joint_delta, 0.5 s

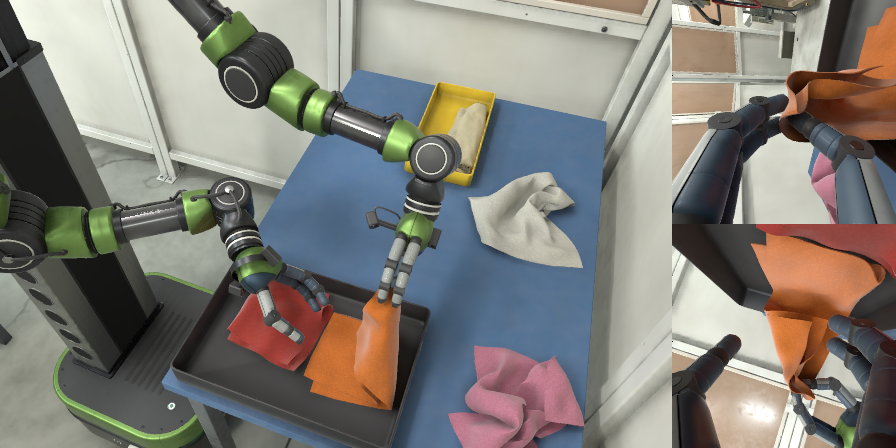R joints -38 0 90 -80 -87 -40, 567 -90 112, 82 -18 -54, -4 93 -36, 80, tips 0 -49 145, 12 48 147, -12 48 147. L joints -6 41 47 34 -85 -86, 693 -41 180, 0 -96 -28, 0 28 -96, 0, tips 0 12 145, 12 -4 148, -12 -4 147. Torso joints 680. Base. Camera 790 -508 892, -25 61 -75, 93 38 0

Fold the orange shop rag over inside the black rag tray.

R484558428525414602501t500500500i500500500m500500500 L500500500500500500501t500477487i500520490m500517491 B500500500
